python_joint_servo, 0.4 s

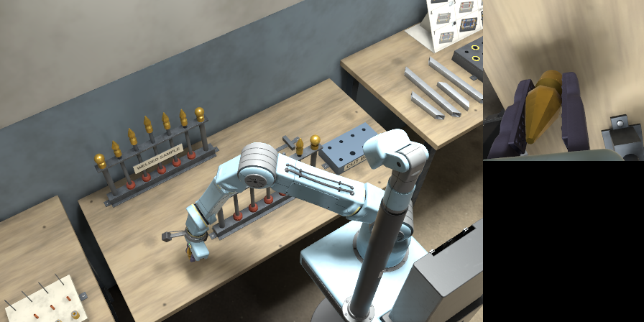R joints -50 58 1 94 42 17 97, 419 489 82, 3 35 -94, 100 -8 1, 26. Torso joints 581. Base. Camera -380 672 1562, 55 -28 -79, -52 -85 -6
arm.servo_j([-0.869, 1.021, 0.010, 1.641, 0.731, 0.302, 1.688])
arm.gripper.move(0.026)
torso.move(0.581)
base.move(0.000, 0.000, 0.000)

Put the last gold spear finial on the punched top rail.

arm.servo_j([-0.797, 0.803, 0.037, 1.885, 0.741, 0.289, 1.640])
arm.gripper.move(0.000)
